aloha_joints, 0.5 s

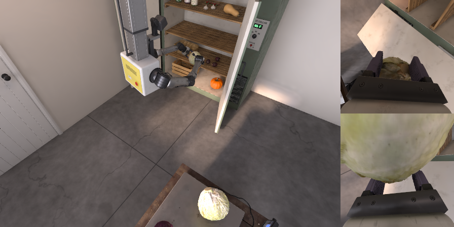R joints 56 -2 -34 54 -152 56 111, 765 1 174, 64 37 -67, 73 -1 69, 66. L joints 61 20 -46 56 -121 53 96, 781 177 181, 62 -39 -68, 72 -6 69, 65. Torso joints 347. Base. Camera -659 -1134 1295, 44 51 -74, 76 -65 1
[1.067, 0.353, -0.797, 0.974, -2.116, 0.920, 1.675, 0.69, 0.984, -0.035, -0.586, 0.939, -2.648, 0.981, 1.931, 0.70, 0.347, 0.000, 0.000, 0.000]

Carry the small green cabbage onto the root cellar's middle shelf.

[1.067, 0.335, -0.792, 0.975, -2.092, 0.917, 1.665, 0.68, 0.993, -0.061, -0.576, 0.920, -2.654, 0.949, 1.962, 0.68, 0.347, 0.021, 0.005, 0.054]
